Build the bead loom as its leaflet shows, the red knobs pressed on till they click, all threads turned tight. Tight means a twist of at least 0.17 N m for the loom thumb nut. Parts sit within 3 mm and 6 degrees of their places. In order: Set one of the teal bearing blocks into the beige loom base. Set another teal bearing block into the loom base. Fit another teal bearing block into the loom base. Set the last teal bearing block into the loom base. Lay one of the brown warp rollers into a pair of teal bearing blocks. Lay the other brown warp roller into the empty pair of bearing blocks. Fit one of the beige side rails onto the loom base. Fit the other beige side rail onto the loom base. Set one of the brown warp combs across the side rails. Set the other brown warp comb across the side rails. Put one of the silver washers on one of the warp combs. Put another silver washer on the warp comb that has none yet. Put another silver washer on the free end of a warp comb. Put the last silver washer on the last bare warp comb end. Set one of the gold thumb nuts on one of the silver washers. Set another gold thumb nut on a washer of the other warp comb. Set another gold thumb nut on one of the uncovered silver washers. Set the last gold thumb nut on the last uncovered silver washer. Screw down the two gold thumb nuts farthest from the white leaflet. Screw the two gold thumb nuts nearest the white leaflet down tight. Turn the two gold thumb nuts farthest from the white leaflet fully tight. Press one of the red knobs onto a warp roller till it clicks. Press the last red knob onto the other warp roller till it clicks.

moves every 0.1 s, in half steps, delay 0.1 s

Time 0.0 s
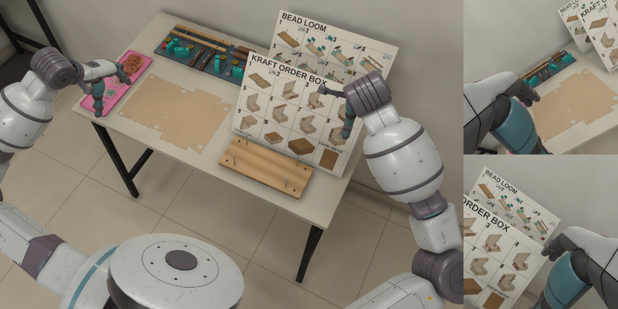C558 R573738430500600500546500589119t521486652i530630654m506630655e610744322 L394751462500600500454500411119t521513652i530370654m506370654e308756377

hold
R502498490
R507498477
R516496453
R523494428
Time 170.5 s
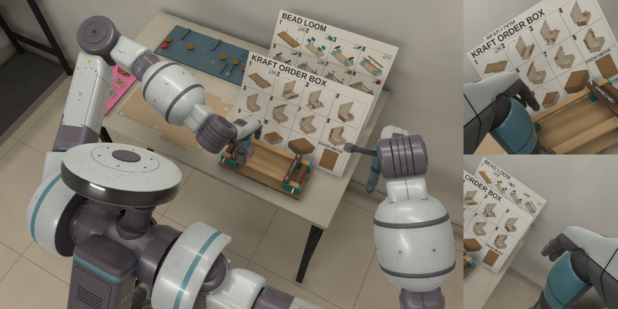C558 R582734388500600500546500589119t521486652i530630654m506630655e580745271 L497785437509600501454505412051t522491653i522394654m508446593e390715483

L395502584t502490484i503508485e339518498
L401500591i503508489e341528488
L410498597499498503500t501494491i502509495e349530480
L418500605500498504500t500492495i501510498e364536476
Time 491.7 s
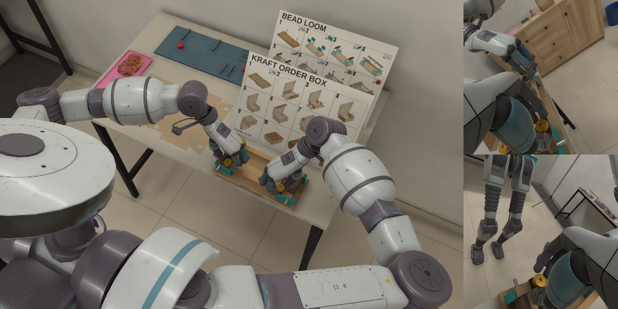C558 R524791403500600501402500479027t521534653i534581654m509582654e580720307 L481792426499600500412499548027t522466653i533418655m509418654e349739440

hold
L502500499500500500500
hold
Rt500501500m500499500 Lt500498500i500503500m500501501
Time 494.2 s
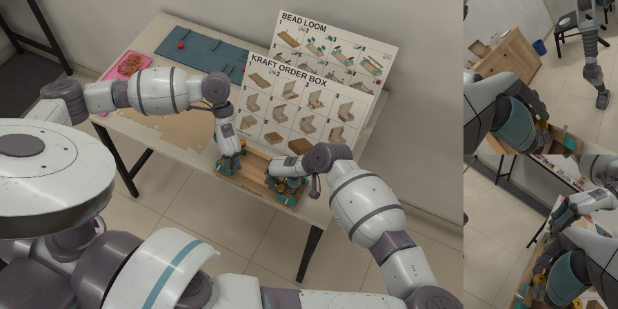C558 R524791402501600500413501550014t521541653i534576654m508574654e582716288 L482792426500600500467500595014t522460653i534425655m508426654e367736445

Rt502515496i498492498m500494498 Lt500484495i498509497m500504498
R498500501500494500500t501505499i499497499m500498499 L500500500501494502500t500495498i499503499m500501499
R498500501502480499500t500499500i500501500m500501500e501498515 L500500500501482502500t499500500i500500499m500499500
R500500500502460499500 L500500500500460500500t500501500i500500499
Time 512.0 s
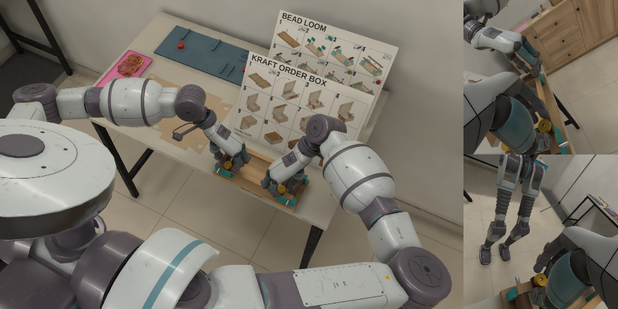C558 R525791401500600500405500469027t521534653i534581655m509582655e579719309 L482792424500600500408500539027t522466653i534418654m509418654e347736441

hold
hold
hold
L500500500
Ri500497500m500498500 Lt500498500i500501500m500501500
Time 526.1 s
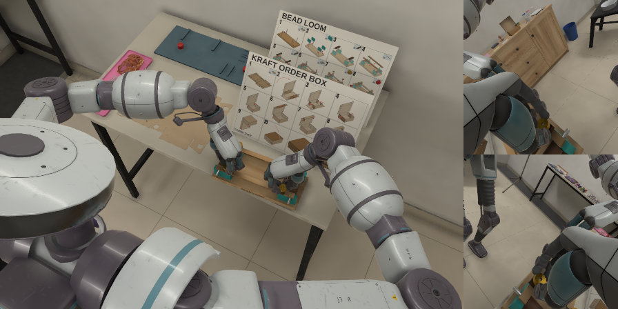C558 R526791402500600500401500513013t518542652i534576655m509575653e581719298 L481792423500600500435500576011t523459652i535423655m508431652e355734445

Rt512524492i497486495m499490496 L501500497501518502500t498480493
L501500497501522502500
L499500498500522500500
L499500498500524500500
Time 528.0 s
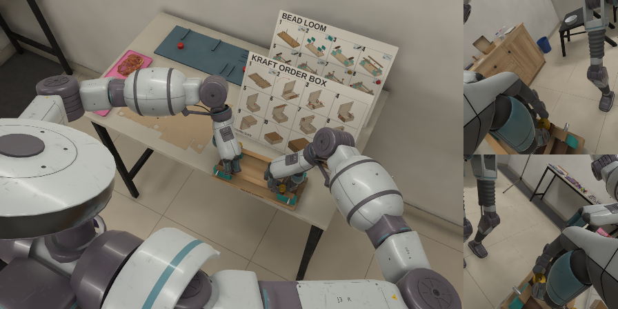C558 R525791402500600500401500513013t522542653i534577655m508574653e581719298 L481792422500600500460500592011t521458652i534421656m508432652e364733446

L497500499500516500500m501497501
R500500500500500500500 L500500500500496500500i497520492m501498501
hold
L498500501500496500500
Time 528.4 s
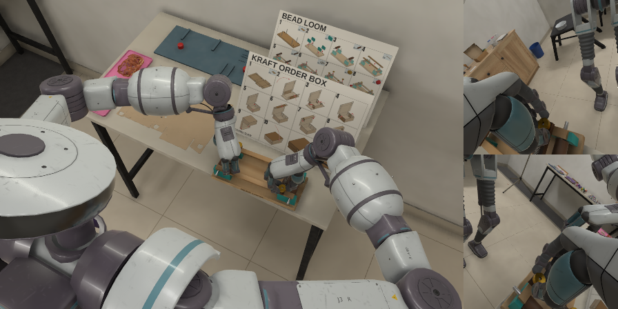C558 R525791402500600500401500513013t522543653i535577655m508574653e581719298 L482792423500600500466500594011t522458652i535421656m508431652e366733446

hold
hold
R503500501502486499500t505517495i497487496m500495498 L499500498500486500500t500488496i498514496
R503498501502472499500t501505499i499496499m500498499 L499500498500474500500t500496499i499504499m500499500
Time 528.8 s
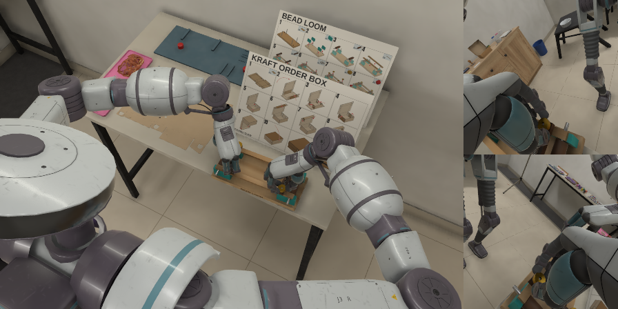C558 R525791402500600500401500512013t522543653i535577655m508574653e581719298 L482792423500600500463500593012t522458652i534421655m509431652e365734446

R501498502502476499500t500499500i500500499m500501500 L497502499500478500500t500501500i500499500
Ri500500499
Rt499499500i499500500m500501500 Lt501501500i500500499m500499500
Ri499500500m500501500 Lt501501500i500499500
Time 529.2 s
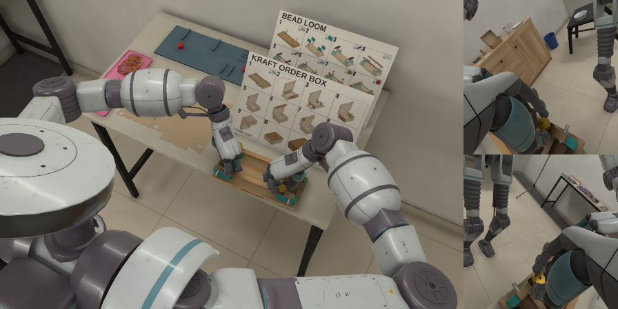C558 R525791403500600501400500499017t523541653i535580655m508575654e580720302 L481792423500600500452500587014t521460652i534419655m508430652e361734445

Rt500497500i500502500m500504500 Lt501504500i499497500m500496500
Rt500494500i499504500m500507500 Lt500507501i499495500m500489502
Rt499494500m501508500 Li500498500m501486503
Ri499501500m501504501 Lt500503500i500501499
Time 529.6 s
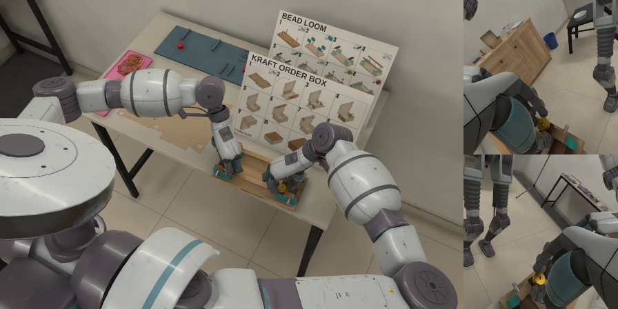C558 R525791403500600501400500499025t522537653i534583655m508581654e580720302 L481792422500600500452500588026t522465653i534415655m508422653e361734445

R500498500m500500501 L500496500t500501500m500497501
R500490500t500499500 L500488500i500501500
R500480500i500499500m500499500 L500480500m500501500
R500474500 L500476500
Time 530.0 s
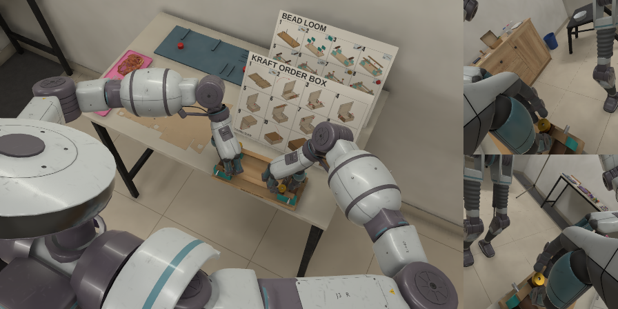C558 R526789403500600501400500499029t522534653i534584655m509583655e580720302 L481790422500600500452500588030t521467653i534417655m509417654e361734445

R500478500 L500478500
L500486500
hold
hold
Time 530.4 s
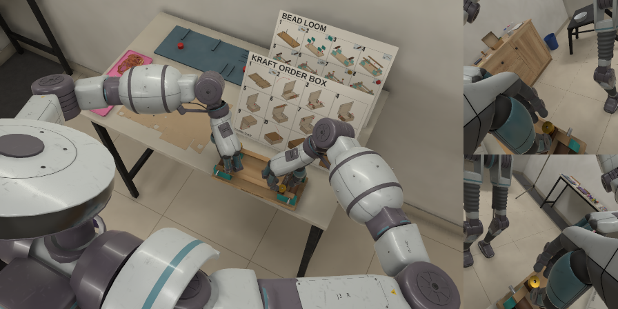C558 R526786403500600501400500499029t522534653i534583655m509583654e581718301 L481787422500600500452500588030t521467653i534417655m509417654e361732446

R500500500
hold
Lt500507502i499491502m499507496
Lt500522503i496475503m498521479
Lt500536500i495463500m499528456
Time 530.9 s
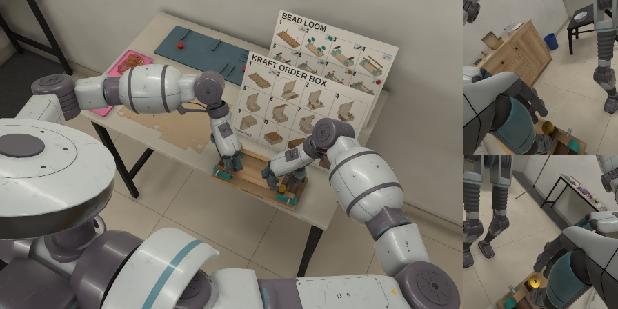C558 R525786403500600501400500499029t522534653i534583655m509583654e581718302 L481787422500600500452500588032t521469654i534414656m509419653e361733446

Lt500537497i491466496m501520453
Lt500525496m501503468
Li494492497m501500484
Lm500500492
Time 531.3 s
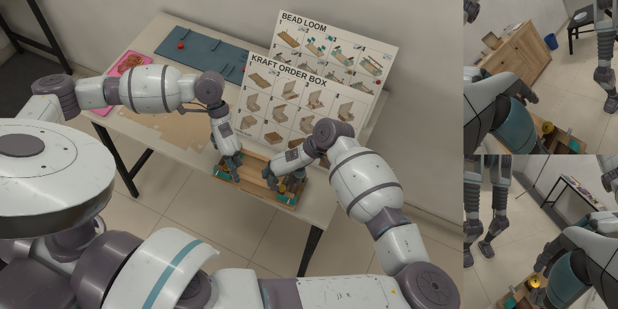C558 R526786403500600501400500499029t522534653i534583655m509583654e581718302 L481787422500600500452500588083t521512652i524372654m508445598e361733446

Lm500501496
hold
Rt500498501i500503501m500499499
Rt500487503i498515503m499487490
Rt499471502i494531502m498474470
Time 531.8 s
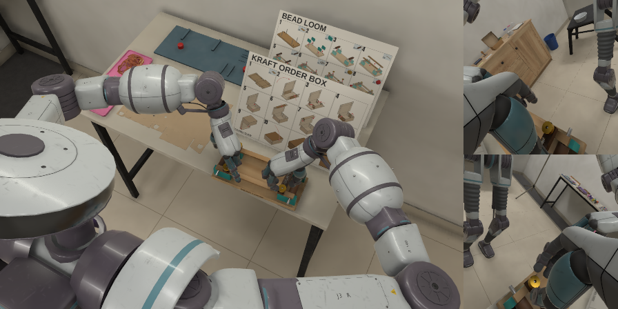C558 R526786403500600501400500499029t522534653i534583655m509583654e581718301 L481787422500600500452500588085t521514652i522371653m508446593e361733446

Rt500462499i491537498m499475452
Rt500467496i492529495m500487455
Ri494515495m501498477
Rm501499492
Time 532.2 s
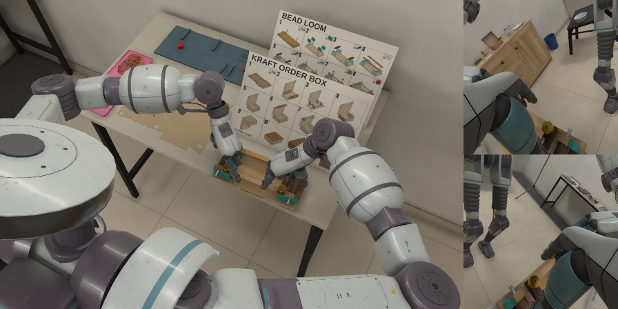C558 R526786403500600501400500499074t521494654i525624655m507553604e581718301 L481787422500600500452500588085t521514652i522371653m508446593e361733446

Ri498502499m501501495
hold
hold
hold
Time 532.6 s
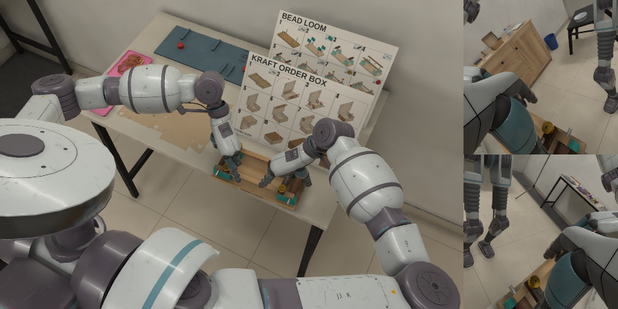C558 R526786403500600501400500499084t521487652i522626654m509554594e581718301 L481787422500600500452500588085t521514652i522371653m508446593e361733446

hold
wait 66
Rt500506502i499498501 L491496514499492503500t500499501i499507502
Rt500510501i499495501 L479494529498482505500t500495501i499511501
Rt500508501i500495501 L464490555497468506500t500492501i500513501e446480501
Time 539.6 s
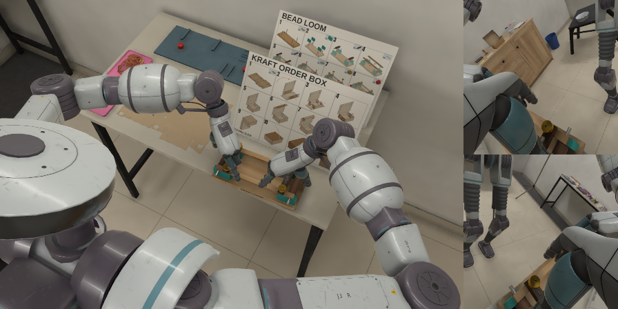C558 R526786403500600501400500499080t521490653i521625654m509555593e581718301 L480786424498600500449499586082t521513652i521375654m508446593e361732446

Rt500504500i500495500 L451492574495456507500t500490501i500511500e428476497
Rt500504500i500495500 L443492593492446506500t500489501i500509500e420476495
Rt500504500i500496500 L443496602490442507500i500510500
Rt500504500i500495500 L450500610490442507500i500510500
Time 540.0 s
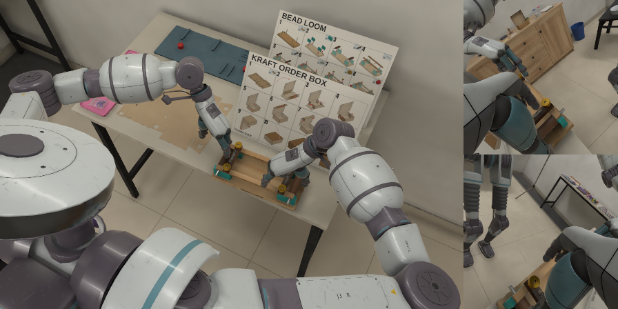C558 R525786403500600501400500499068t521498653i521618655m509555593e581718301 L470785439494600494424499565061t521499655i521391655m508446593e348728446

Rt500504500i500496500 L459498615489442506500t500498498i500510500
Rt500504500i500496500 L467500617489442506500t500494499i500510500
Rt500504500i500496500 L474502618488442504500t500491500i500511500e473486496
Rt500504500i500496500 L487500620489442501500t500490500i501511500e487486500
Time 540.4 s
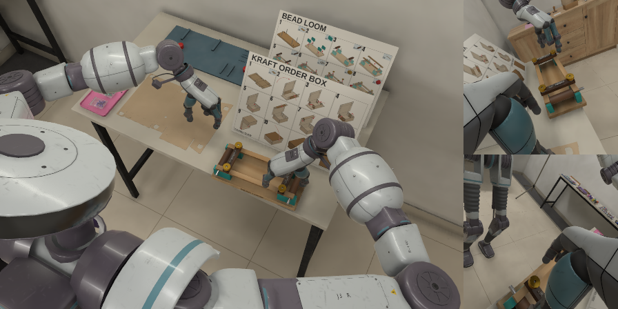C558 R526786403500600501400500499060t521503653i521612655m509555593e581718301 L462785463494598483404499529049t521494653i521404655m508446593e337726444

Rt500504500i500496500 L497500622489440501500t500489500i500505500
Rt500504500i500496500 L507504621489440501500t500489500i500505500
Rt500504500i500495500 L517508618490440498500t500489500i500503500
Rt500504500i500496500 L529516614491440496500t500489500e532504508
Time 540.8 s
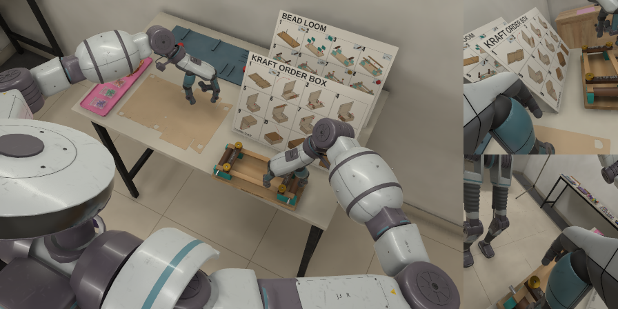C558 R525786403500600501400500499053t521508653i521607655m509555593e581718301 L461785487502596473401499487031t521481653i522412655m508446593e336724444

Rt500504500i500495500 L536524610491440496500t500499500i500503500e541506510
Rt500504500i500495500 L544528608491442496500t501492499i502511498m500500498e551510511
Rt500504500i500495500 L550532603492442493500t500498500i500501500m500499500e557514510
Rt500504500i500495500 L557534599494440492500t500499500m500500501
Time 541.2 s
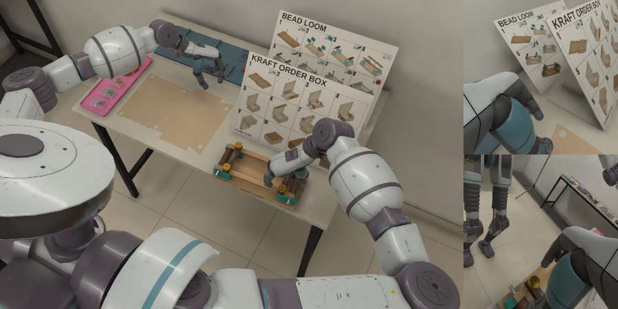C558 R525786403500600501400500499045t521513653i521601655m509555593e581718302 L469789509517594469414498448019t522472653i523420654m508446592e345725446

Rt500504500i500495500 L562530596495440491500t500499500i499494501
Rt500504500i500495500 L566532590495440491500t500498500
Rt500504500i500495500 L570532585495440491500i500499500
Rt500504500i501495500 L571530578497444490500e586506504
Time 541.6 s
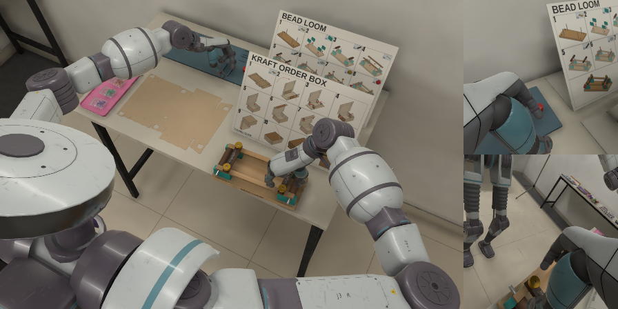C558 R525786403500600501400500499037t521517653i521595655m509555593e581718302 L481796529535590474443498418020t522470653i523414655m508446593e360728448

Rt500504500i501495500 L567528566500450491500e586504500
Rt500504500i501495500 L550522548501462493500
Rt500504500i500495500 L537512532502474495500
R499500498t500505500i500495500 L517508516504486498500
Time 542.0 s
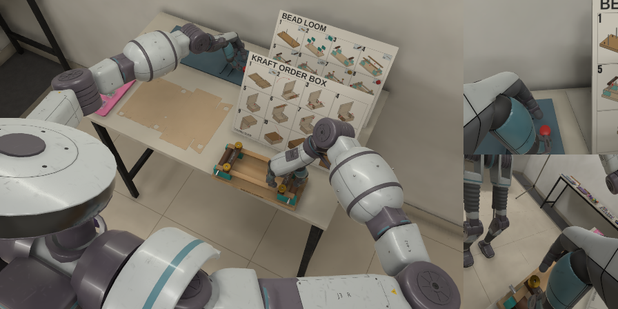C558 R526786403500600501400500499029t521522653i523588655m509555593e581718302 L493800542547587484471498404019t522470653i523415655m508446593e377730448

Rt500505500i500495500 L511504503
Rt500505500i500495500
Rt500505500i501495500
Rt500505500i501495500
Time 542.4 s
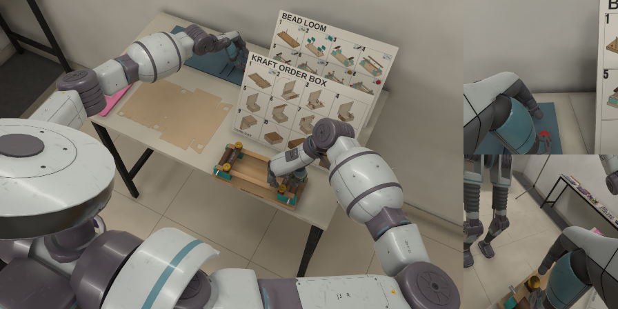C558 R525786403500600501400500499020t521528653i523582655m509555593e581718301 L495801544548587487475500403019t522470653i523415655m508446593e380730448

Rt500505500i501495500
Rt500505500i500495500 L502500499
Rt500505500i500495500 L502500499
Rt500506500i501495500
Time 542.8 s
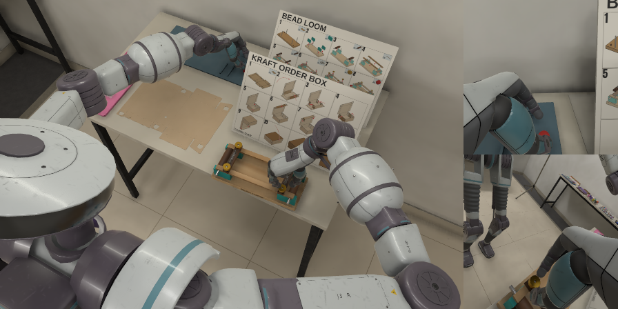C558 R526786403500600501400500499011t522534654i524576655m509555593e581718301 L495801543548587488475500403019t522470653i523415655m508446593e380730448

Rt500506500i501495500
Rt500506500i500497500
Rt500506500
Rt500501500i500499500 L500502500
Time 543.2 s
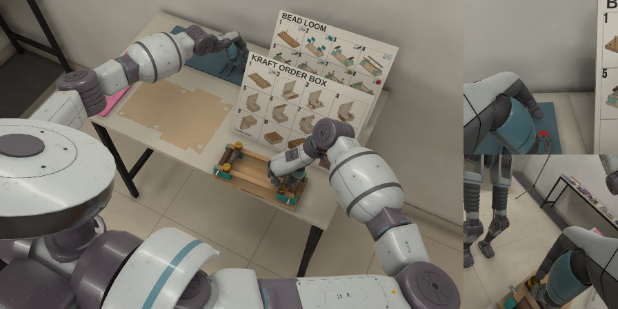C558 R526786403500600501400500499001t522541654i524571655m509555593e581718301 L495801543548587488475500403019t522470653i523415655m508446593e380730448

Rt500505498i501494498m500500499 L501510497
Rt500503500i500500499m500499500 L503522496
Ri500502500m500499500 L503536496497500499500
L503542496t500499500i500501500
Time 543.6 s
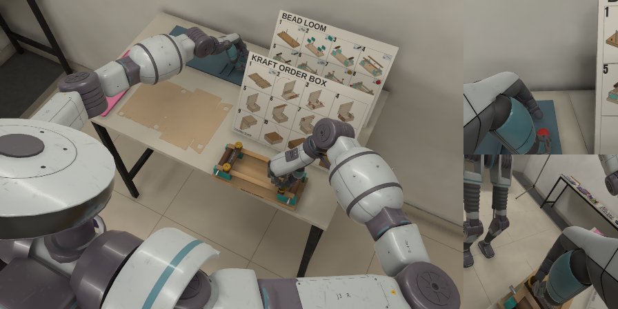C558 R526786403500600501400500499000t522546653i525567654m509554592e581718301 L495803543548587488475500403019t522470653i523415655m508446593e381731447

L501536497t500495500i500505500
Rm500501500 L500522500
Lt500495500i501505500
L500502500t500496500i501505500
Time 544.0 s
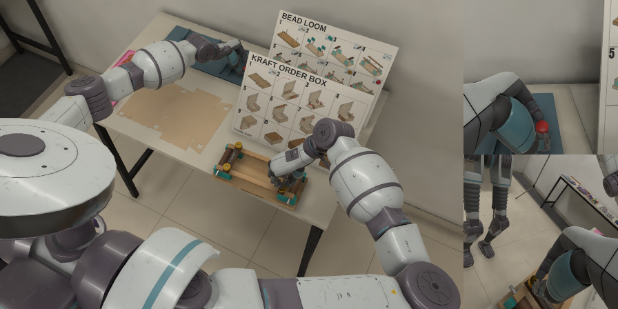C558 R526786403500600501400500499000t522546654i525570655m509554593e581718301 L496810543548587486475499403013t522466653i523419655m508446593e384734446

Lt500496500i501505500
Lt499500500i500501500
Lt501485495i502515495m500500498
Lt503468488i505532487m500501496
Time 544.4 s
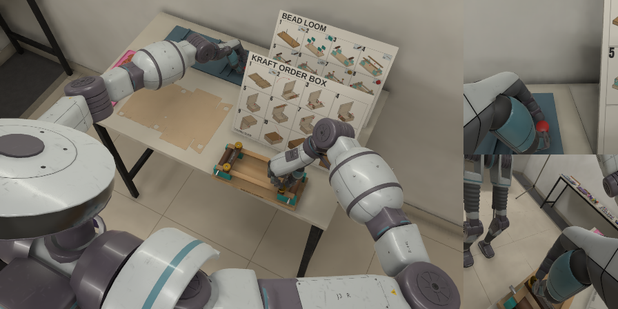C558 R526786403500600501400500499000t522546654i525570655m509555593e581718301 L496810543548587487475499403010t522464654i524421655m508446593e384734445

Lt506455479i509543477
Li505543477m500500496
L500500500t510457480i503543476m500500496
L498492496503502501500i507543477m500500496
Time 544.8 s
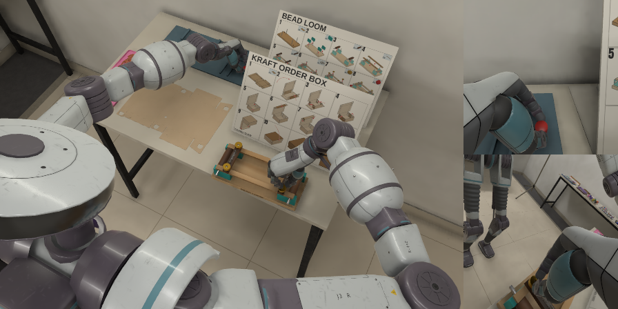C558 R526786403500600501400500499000t522546654i525570655m509555593e581718301 L496810543548587487475499403004t517460652i526424655m508447589e384734445

L497476495505504502500t512456479m500500496
L493444488512508505500e452474516
R498496501 L489414479518514509500m500500496e433460522
R495490507499508498500 L483392468524522512500e418452521
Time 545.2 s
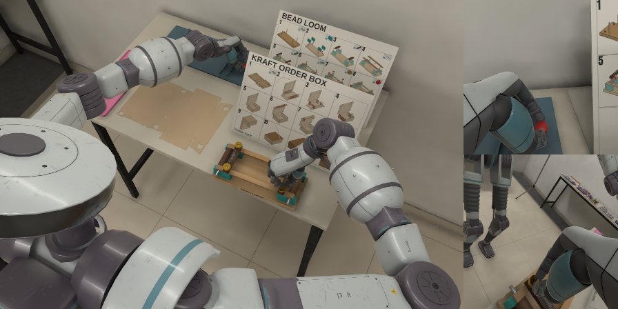C558 R526786403500600501400500499000t522546654i525570655m509555593e581718301 L495805542546588489472503404005t518461652i524424654m508446584e379732447

R486480516498518496500 L478388459528526515500t512456479m500499497e414452516
R475462534499532494500 L472394447531528515500
R464448548499544494500 L465418430531530515500
R458440561499552494500e503478528 L457450410531530515500t513455479i508542478m500499499
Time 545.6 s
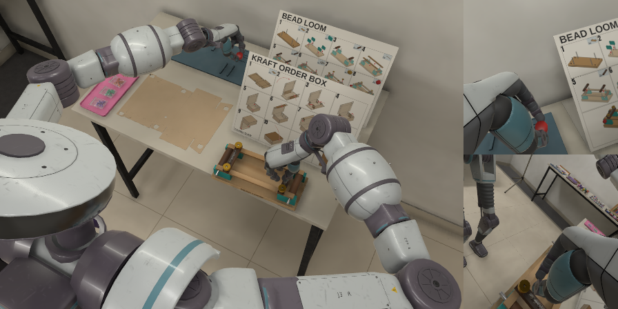C558 R522780407503600499401503515000t522546654i525570655m509555593e581717303 L490781533535594503454520414006t518461652i524424654m509445580e362723450

R454440567499558494500 L450476393531530515500
R449450575498560492500 L448496380532530517500e399496476
R445466579498560492500 L450502375532530517500e406496473
R441482585499560494500 L454504370532530517500e414498471
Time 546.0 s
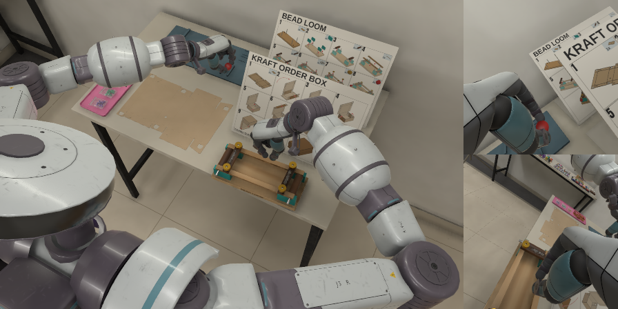C558 R514770419507600496413508548000t522546654i525570655m509555593e581713311 L481776515528595516437531429007t522461653i524424654m509444579e341721447

R441494590497562495500 L456506370531530515500e423500470
R439502591497562495500 L461508367531530515500e433500472
R440500591496560493500 L466506367532530517500
R442502587496560493500 L472504366532528517500
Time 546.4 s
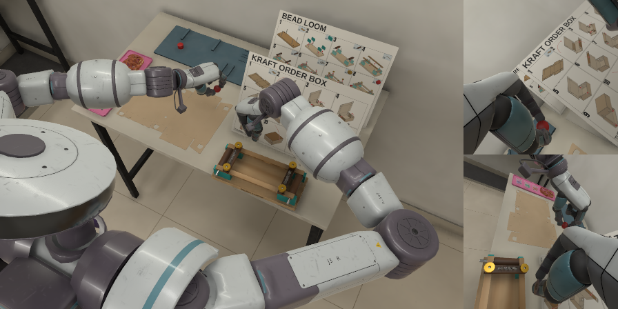C558 R501768439507599488446514583000t522546654i525570655m509555593e576714328 L471776486522591536419538454007t523461653i524424654m509444579e325721441

R445510584495560496500 L475508364532528517500
R457532568495562496500 L482508363532530517500e475508482
R472552549495562498500 L488506362532530517500e485508488
R486580525495560498500 L492508362532528517500e498516492
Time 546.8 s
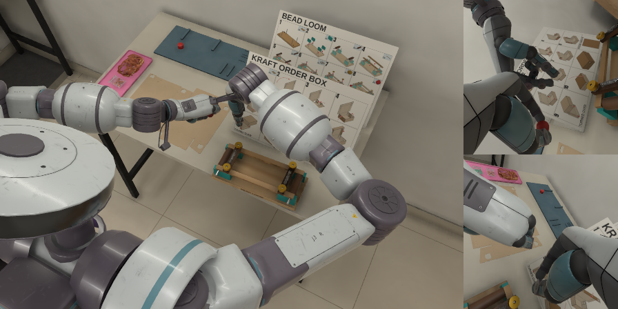C558 R490772454503598481485519597000t522546654i525570655m509555593e566718348 L466776459521583552409535481007t523461653i524424654m509444579e317723436

R498598510495560498500 L498508363532528517500e508526494
R503606501495558498500 L505506364532528517500e523532497
R503602501496552500500 L509508366533528516500e536540499
R502594499496540500500 L511522379533528516500e543544500
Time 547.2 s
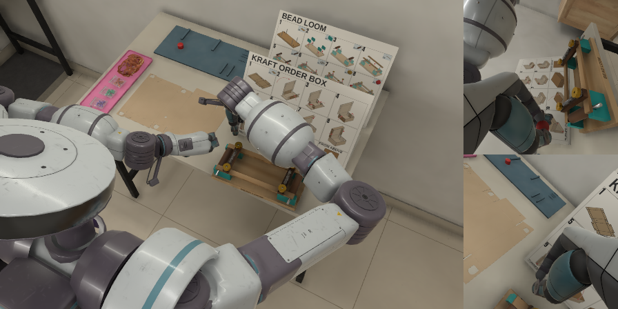C558 R489790456494597477525523594000t522546654i525570655m509555593e558728352 L467776431524571566404526507007t524461653i524424654m509444579e318728434

R501586497497526499500 L510542400532528517500
R502560499499514498500 L509566432531528515500
R502538499 L504590461529526516500
R500518500 L500598482525522514500e508526489
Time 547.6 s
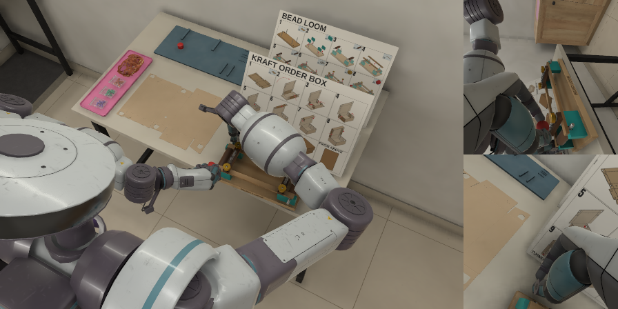C558 R489804456490597477540525588000t522546654i525570655m509555593e553737352 L469783414530559575405513527007t524461653i524424654m509444579e326737433

L497590495521518509500t506455478e505516493
L498566501513514507500e502512495
L500540500507508505500e500508496
L500518500
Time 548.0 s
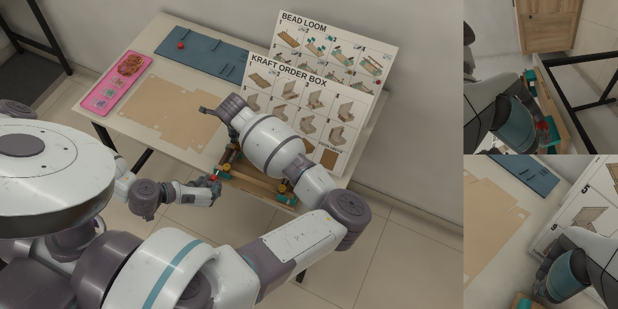C558 R489806456490597477541525588000t522546654i525570655m509555593e553738352 L469801412536549579409500541007t523461653i524424654m509444579e327742431

hold
R499502498
hold
hold
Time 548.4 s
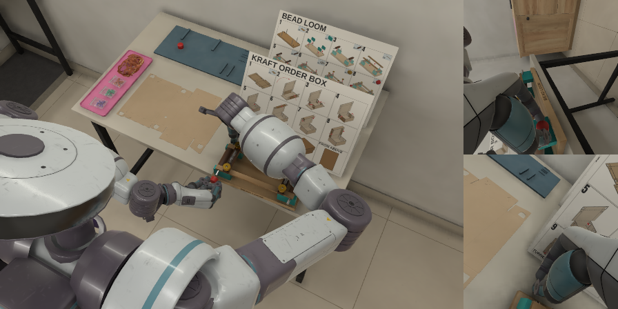C558 R489806456490597477541525588000t522546654i525570655m509555593e553738352 L469803412536549579409499542007t523461653i524424654m509444579e327743430

hold
hold
L498500501
hold
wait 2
